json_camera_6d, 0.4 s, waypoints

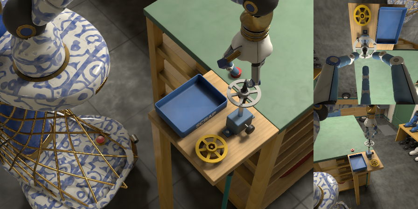R 217 -74 1177, 5 55 83, -17 -82 55, 38, tips 0 -27 146, 24 13 146, -23 13 146. Base. Camera 1169, -5 -56 -83
{"arm": {"position": [0.217, -0.074, 1.177], "rotation": [-0.984, 0.170, -0.051, -0.170, -0.818, 0.549], "gripper": 0.038, "thumb": [0.000, -0.027, 0.146], "index": [0.024, 0.013, 0.146], "middle": [-0.023, 0.013, 0.146]}, "base": [0.000, 0.000, 0.000]}

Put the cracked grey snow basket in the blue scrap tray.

{"arm": {"position": [0.220, -0.038, 1.222], "rotation": [-0.984, 0.171, -0.050, -0.170, -0.816, 0.553], "gripper": 0.038, "thumb": [0.000, -0.027, 0.147], "index": [0.024, 0.014, 0.146], "middle": [-0.024, 0.013, 0.146]}, "base": [0.000, 0.000, 0.000]}
